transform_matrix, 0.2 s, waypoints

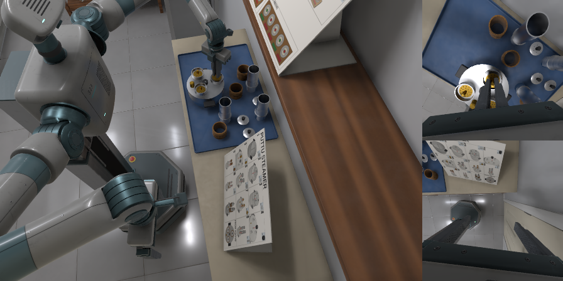R 370 -475 474, 0 0 -100, 0 -100 0, 128. L 531 298 159, 0 0 -100, 80 -61 0, 11. Base. Camera 531 -618 1209, -3 47 -88, 100 -1 -4
right matrix: 1.000 0.000 -0.002 0.370 0.000 -1.000 0.002 -0.475 -0.002 -0.002 -1.000 0.474; gripper: 0.128
left matrix: 0.606 0.795 0.000 0.531 0.795 -0.606 0.003 0.298 0.002 -0.002 -1.000 0.159; gripper: 0.011
base: 0.000 0.000 0.000

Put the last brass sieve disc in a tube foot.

left matrix: 0.606 0.795 0.001 0.531 0.795 -0.606 0.002 0.299 0.003 -0.001 -1.000 0.153; gripper: 0.000
